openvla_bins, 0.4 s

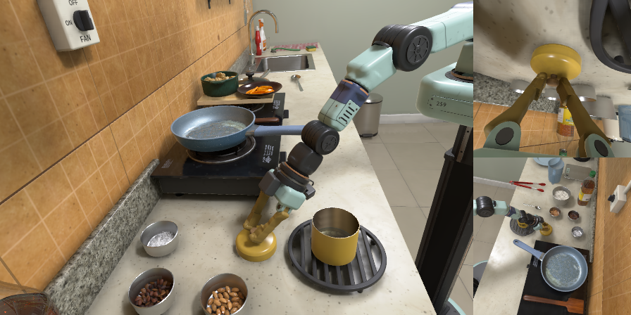R 36 147 579, -52 82 23, 31 44 -84, 19. Camera 1310, -10 -87 -49

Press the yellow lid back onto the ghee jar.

128 121 124 128 128 128 0
